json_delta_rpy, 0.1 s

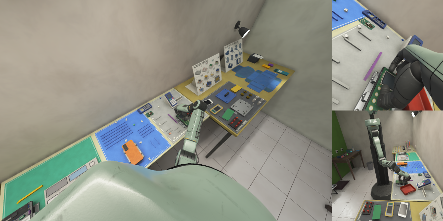R 582 307 32, -2 0 -100, 17 98 0, 26, tips 22 25 129, 23 86 130, 8 54 76, -13 51 67. Base. Head 40 52. Camera 88 49 805, 47 40 -78, 64 -76 0

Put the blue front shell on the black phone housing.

{"arm": {"position": {"x": -0.6, "y": 0.8, "z": 3.4}, "middle": {"middle_x": 0.0, "middle_y": -1.0, "middle_z": 4.1}, "ring": {"ring_x": 0.0, "ring_y": -1.1, "ring_z": 3.1}}}
